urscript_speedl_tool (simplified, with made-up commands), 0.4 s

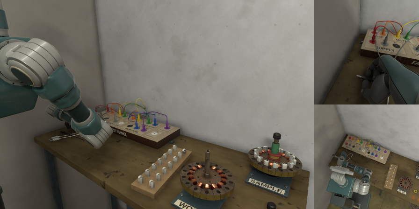R -491 428 1052, -33 87 37, 73 -1 69, 2, tips 18 34 106, 19 58 108, 6 44 66, -10 41 59, -21 40 54. Base. Camera 439, -1 28 96, 100 3 0

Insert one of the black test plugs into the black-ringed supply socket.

speedl(in_tool([0.021, 0.000, -0.039, 0.00, 0.00, 0.00]), a=5)
rq_move(255)
set_thumb([0.000, 0.000, 0.000])
set_index([0.000, 0.000, 0.000])
set_middle([0.000, 0.000, 0.000])
set_ring([0.000, 0.000, 0.000])
set_little([-0.001, 0.000, 0.003])
set_base([0.000, 0.000, 0.000])
